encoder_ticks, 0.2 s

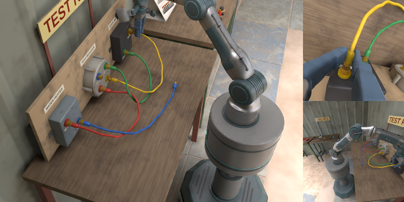R joints 26 43 65 7 72 -28, 651 -268 168, 5 10 -99, -1 99 10, 16. Torso joints 130. Base. Camera 58 1132 1259, 24 -64 -73, -94 -34 0
2341,2532,2790,2125,2869,1730,16,130,0,0,2048

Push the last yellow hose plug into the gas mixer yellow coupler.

2339,2538,2780,2124,2871,1733,0,130,0,0,2048
